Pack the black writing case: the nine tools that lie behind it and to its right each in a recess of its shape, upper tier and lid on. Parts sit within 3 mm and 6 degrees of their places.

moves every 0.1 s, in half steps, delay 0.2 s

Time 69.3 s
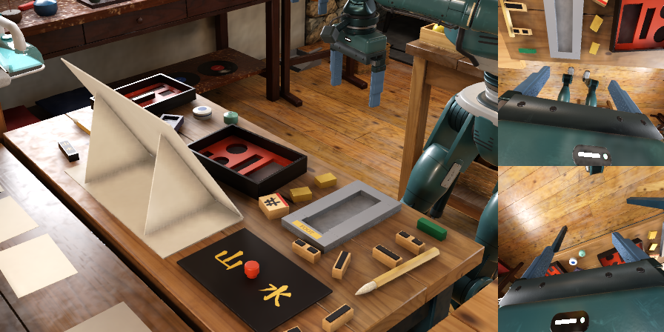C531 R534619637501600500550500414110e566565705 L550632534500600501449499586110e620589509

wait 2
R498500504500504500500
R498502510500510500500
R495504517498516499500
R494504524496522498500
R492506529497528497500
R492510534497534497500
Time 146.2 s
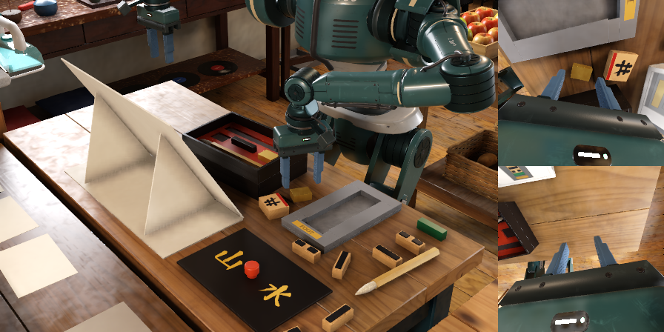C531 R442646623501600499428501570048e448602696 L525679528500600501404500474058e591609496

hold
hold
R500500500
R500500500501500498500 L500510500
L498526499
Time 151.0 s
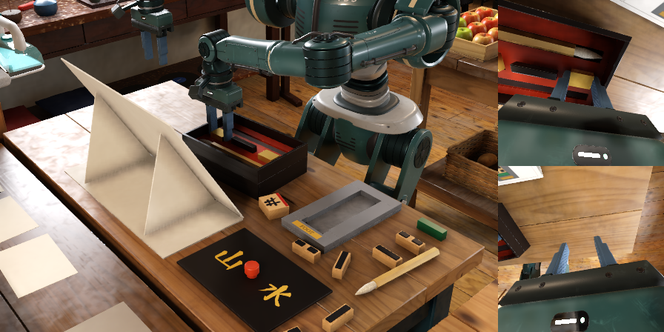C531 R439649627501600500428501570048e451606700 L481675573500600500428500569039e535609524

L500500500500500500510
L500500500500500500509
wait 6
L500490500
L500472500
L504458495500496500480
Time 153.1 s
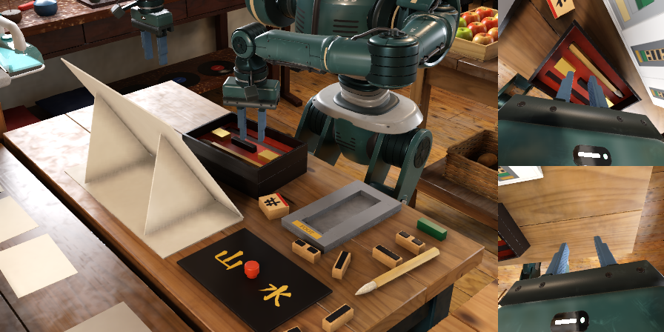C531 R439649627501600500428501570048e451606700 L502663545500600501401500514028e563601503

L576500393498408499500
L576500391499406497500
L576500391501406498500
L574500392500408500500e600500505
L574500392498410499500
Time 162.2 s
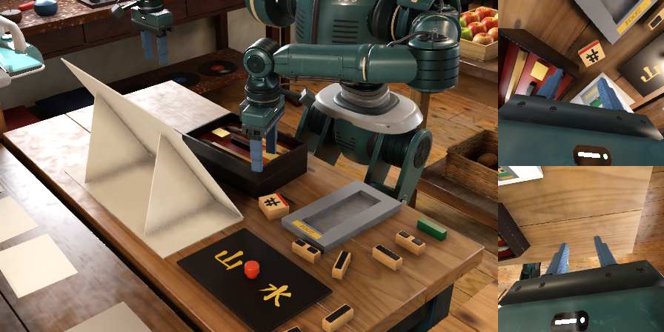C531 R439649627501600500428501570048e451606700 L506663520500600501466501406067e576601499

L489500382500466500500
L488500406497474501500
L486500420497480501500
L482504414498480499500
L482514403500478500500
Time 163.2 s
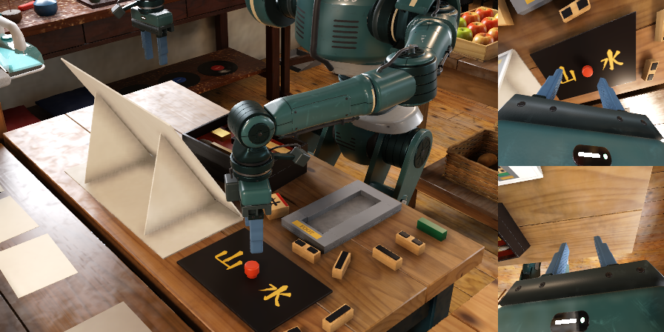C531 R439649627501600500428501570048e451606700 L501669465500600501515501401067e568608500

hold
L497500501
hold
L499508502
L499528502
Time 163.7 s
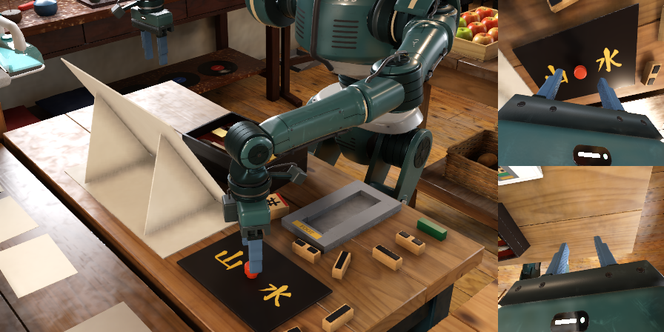C531 R439649627501600500428501570048e451606700 L501675462500600500517500402067e563612502

L499544502
L499546502
L500534500
L501520498
hold
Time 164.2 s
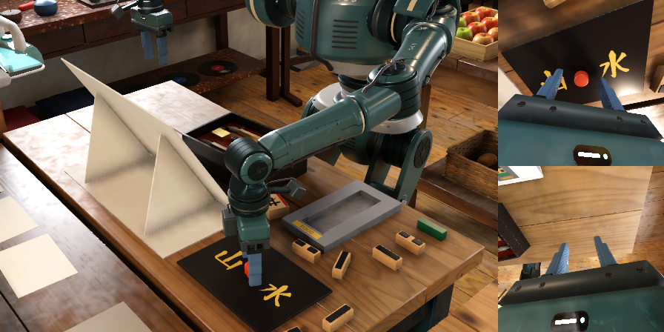C531 R439649627501600500428501570048e451606700 L500683463500600500517500402067e562615503

hold
L499498502499500502460
L500500500499500502460
L500500500500500500460
L500500500500500500460
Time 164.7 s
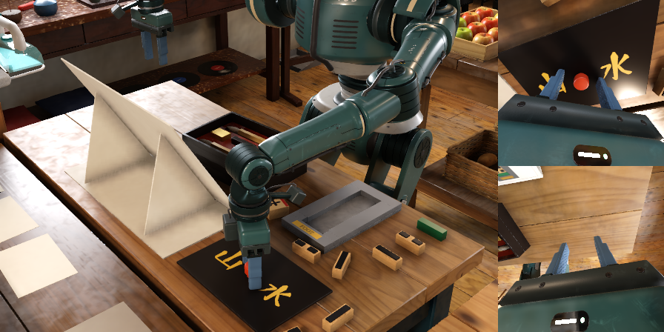C531 R439649627501600500428501570048e451606700 L500684463499600500517500402056e562617503

L500500500500500500460
L501500498500500500467
L500500500
hold
hold
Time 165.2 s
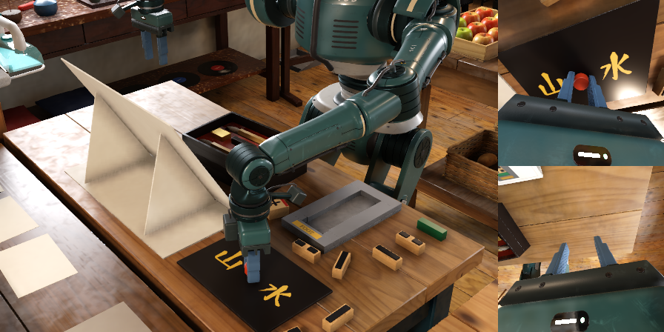C531 R439649627501600500428501570048e451606700 L500685462499600500517500401025e562617503

hold
L500480500
L502456501
L506424500
L516404504
L539400510e557440478
L566416519
L589450531
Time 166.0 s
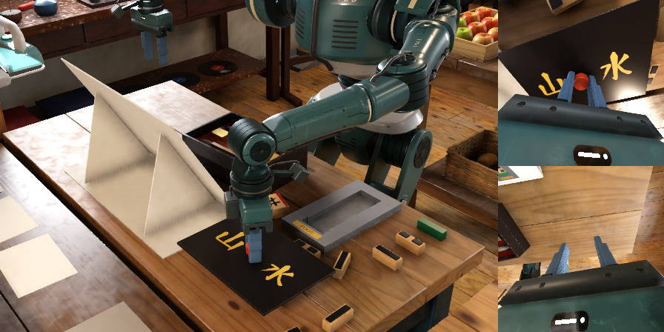C531 R439649627501600500428501570048e451606700 L502671463499600500517500402025e566610501

L594480544503504499500
L579496566503526499500
L554500583503550499500
L529500590501564498500
L515502587501566498500
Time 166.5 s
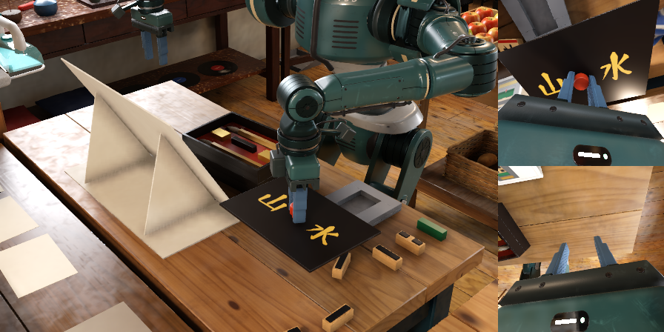C531 R439649627501600500428501570048e451606700 L522659473499600500510500401025e593602496

L506502578501566498500
L501502574502566501500
L496500570502566501500e496496500
L495500568500564500500e491492501
L492500564500564500500e485494500
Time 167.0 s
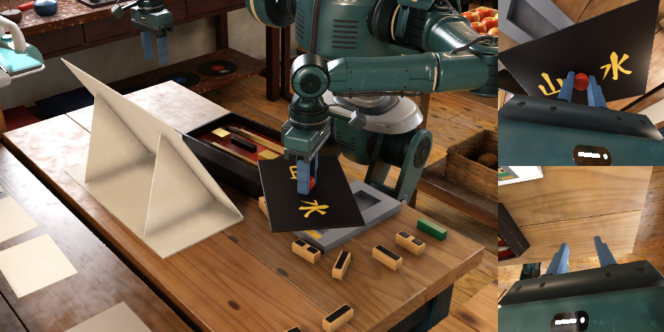C531 R439649627501600500428501570048e451606700 L525659495500600501453500412025e600602496

L489498563500564500500
L486498559503564499500
L484500558501564498500
L482500558500564500500
L480500557500564500500
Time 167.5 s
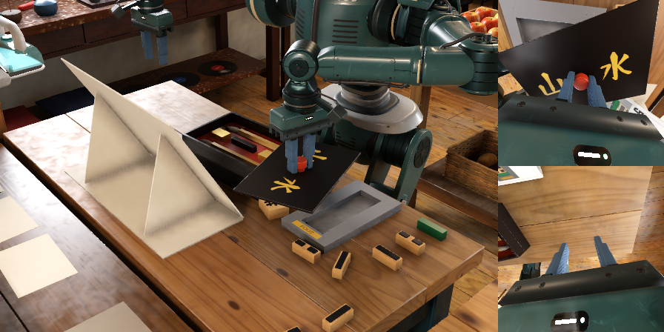C531 R439649627501600500428501570048e451606700 L522659513500600501409501458025e594601496

L478498556502564501500
L477498555502564501500e456496505
L472498556500564500500e451492508
L470500555500562500500e448492511
L472500551500558500500
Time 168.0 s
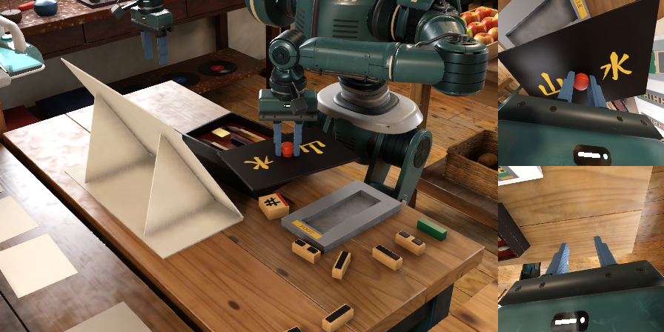C531 R439649627501600500428501570048e451606700 L517659526500600501400500510025e585601497

L472498545502552501500
L475498539502544501500
L476500537499542502500
L470500546499548502500
L462502558500558500500
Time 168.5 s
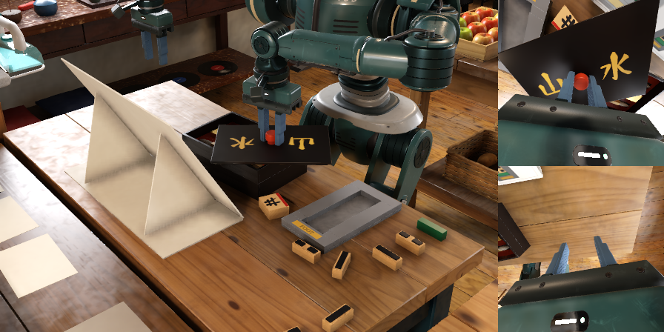C531 R439649627501600500428501570048e451606700 L509659539501600502418499557025e572601499

L456504568500562500500
L453508569500562500500
L458516563499550502500
L468522550501536503500
L484518528502518501500
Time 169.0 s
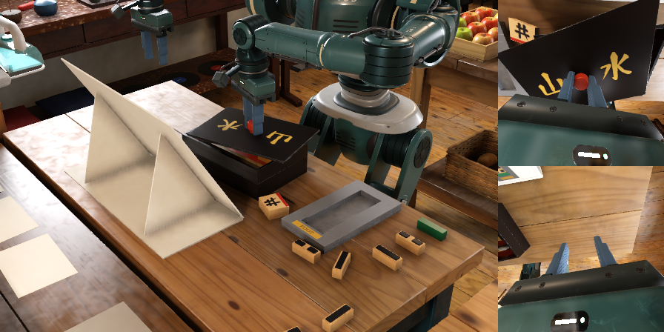C531 R439649627501600500428501570048e451606700 L499660554501600501457499590025e556602506

L494506508500506500500
hold
hold
hold
L501508498
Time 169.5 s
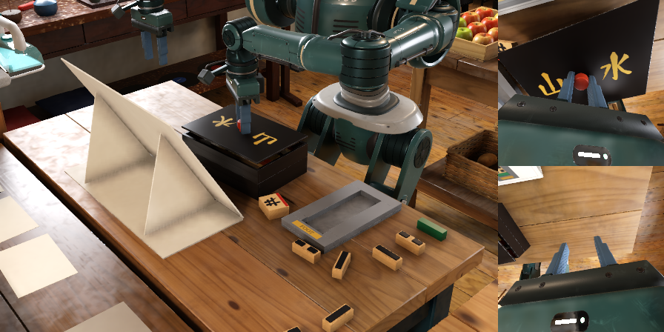C531 R439649627501600500428501570048e451606700 L495664561500600501473499596025e549604510

L501516498
L500520500
L498514499
L500508500
L500502500
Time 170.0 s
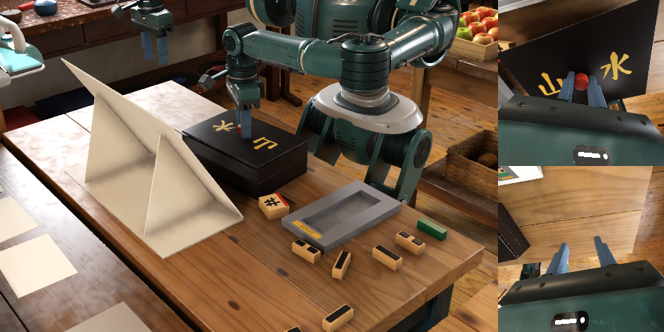C531 R439649627501600500428501570048e451606700 L495667560500600501473499596025e549606510

hold
hold
L500502500500502500511
hold
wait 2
L500488500
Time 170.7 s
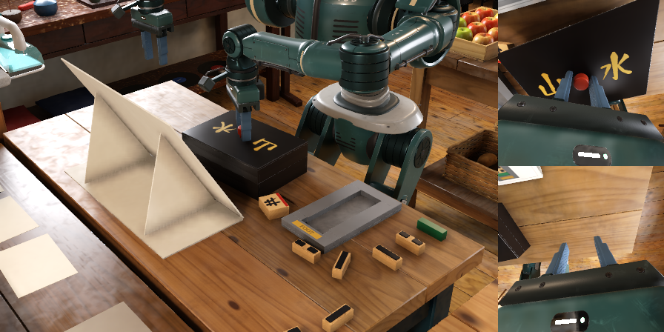C531 R439649627501600500428501570048e451606700 L495668560500600501473499596036e549606510

L500470500
L500442500500500500524
L503412499
L508392492e515438500
L516388483
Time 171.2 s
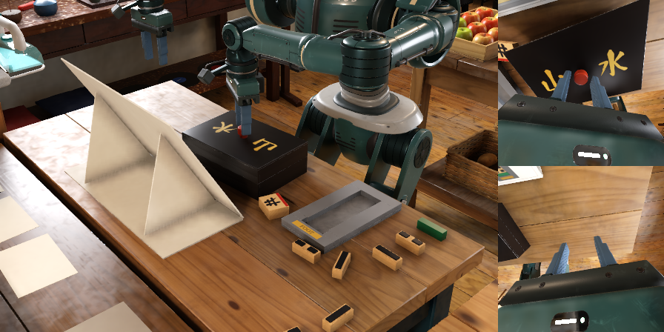C531 R439649627501600500428501570048e451606700 L495661560500600501473499596042e550603510

L526410474
L534448466
L537486464
L537512464
L529520473
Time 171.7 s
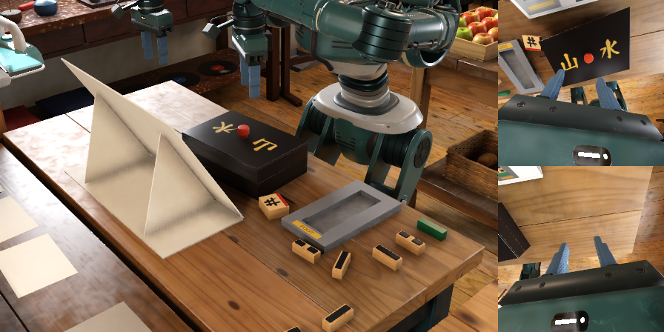C531 R439649627501600500428501570048e451606700 L501637554500600501473499596060e559591507

hold
hold
hold
hold
hold
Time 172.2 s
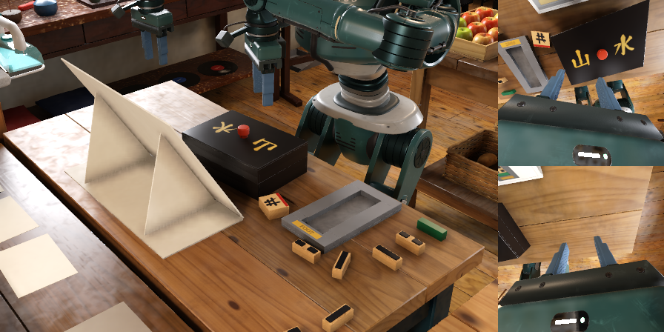C531 R439649627501600500428501570048e451606700 L505640550500600501473499596060e564593504

hold
hold
hold
hold
hold
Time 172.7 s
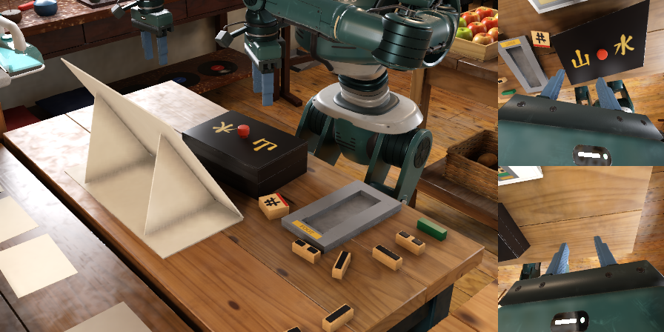C531 R439649627501600500428501570048e451606700 L505640550500600501473499596060e563593504

hold
hold
hold
hold
hold
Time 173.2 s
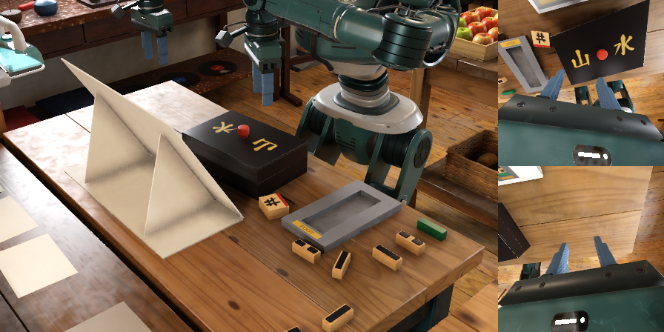C531 R439649627501600500428501570048e451606700 L505640550500600501473499596060e563593504

done
